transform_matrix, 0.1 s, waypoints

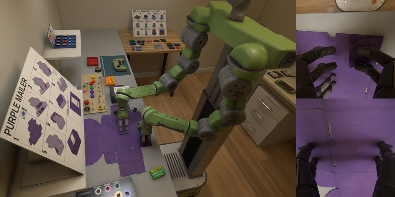R 483 -102 794, 1 0 -100, 0 100 0, 126, tips 19 -74 146, 18 75 146, -18 75 146, -18 -74 147. L 367 19 810, 0 -23 -97, 0 97 -23, 36, tips 18 27 130, 18 -26 130, -18 -26 130, -18 26 130. Base. Camera 607 677 1767, -25 -69 -68, -96 24 11
right matrix: -1.000 -0.004 0.006 0.483 -0.004 1.000 -0.002 -0.102 -0.006 -0.002 -1.000 0.794; gripper: 0.126; thumb: 0.019 -0.074 0.146; index: 0.018 0.075 0.146; middle: -0.018 0.075 0.146; ring: -0.018 -0.074 0.147
left matrix: -1.000 -0.001 0.001 0.367 -0.001 0.974 -0.226 0.019 0.000 -0.226 -0.974 0.810; gripper: 0.036; thumb: 0.018 0.027 0.130; index: 0.018 -0.026 0.130; middle: -0.018 -0.026 0.130; ring: -0.018 0.026 0.130
base: 0.000 0.000 0.000

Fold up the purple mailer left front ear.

right matrix: -1.000 -0.001 -0.001 0.480 -0.001 1.000 -0.005 -0.103 0.001 -0.005 -1.000 0.784; gripper: 0.118; thumb: 0.018 -0.070 0.148; index: 0.018 0.074 0.147; middle: -0.018 0.074 0.147; ring: -0.018 -0.071 0.148
left matrix: -1.000 -0.001 0.007 0.368 -0.002 0.966 -0.258 0.011 -0.006 -0.258 -0.966 0.794; gripper: 0.040; thumb: 0.018 0.028 0.131; index: 0.018 -0.028 0.130; middle: -0.018 -0.028 0.130; ring: -0.018 0.029 0.131
